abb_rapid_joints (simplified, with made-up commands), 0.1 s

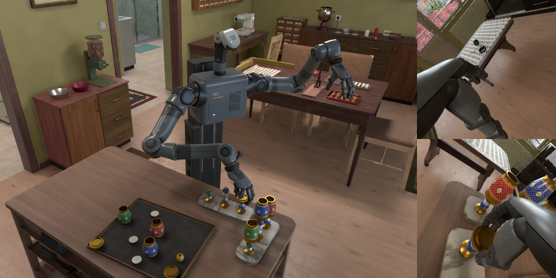R joints 20 51 -41 122 24 -70 49, 537 -158 98, 1 0 -100, 98 18 1, 46, tips 12 16 123, 26 77 124, 6 78 124, -13 40 59. L joints 0 77 47 120 85 -103 20, 420 463 445, 0 0 -100, -100 0 0, 96, tips 17 13 122, 29 -106 123, 6 -107 125, -18 -107 121. Torso joints 675. Camera 1441 -857 1020, -76 43 -49, 49 87 2
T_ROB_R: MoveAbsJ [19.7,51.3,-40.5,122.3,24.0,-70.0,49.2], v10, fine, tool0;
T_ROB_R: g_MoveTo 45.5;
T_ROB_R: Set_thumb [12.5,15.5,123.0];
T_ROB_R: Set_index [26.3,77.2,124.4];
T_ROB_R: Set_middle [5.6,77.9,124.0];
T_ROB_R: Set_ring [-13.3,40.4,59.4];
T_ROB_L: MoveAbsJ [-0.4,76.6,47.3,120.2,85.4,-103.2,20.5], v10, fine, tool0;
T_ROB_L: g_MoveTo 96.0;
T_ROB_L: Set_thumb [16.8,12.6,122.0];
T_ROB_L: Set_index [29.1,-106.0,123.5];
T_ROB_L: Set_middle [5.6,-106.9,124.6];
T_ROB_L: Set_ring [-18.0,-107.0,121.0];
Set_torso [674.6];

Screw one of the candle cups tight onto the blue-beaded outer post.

T_ROB_R: MoveAbsJ [19.3,48.9,-41.4,120.9,20.0,-72.9,54.0], v100, fine, tool0;
T_ROB_R: g_MoveTo 30.5;
T_ROB_R: Set_thumb [20.6,54.3,112.1];
T_ROB_R: Set_index [24.3,58.4,120.4];
T_ROB_R: Set_middle [5.6,58.7,118.8];
T_ROB_R: Set_ring [-13.2,41.1,57.9];
T_ROB_L: MoveAbsJ [-0.1,77.1,46.8,119.8,85.4,-102.9,20.6], v20, fine, tool0;
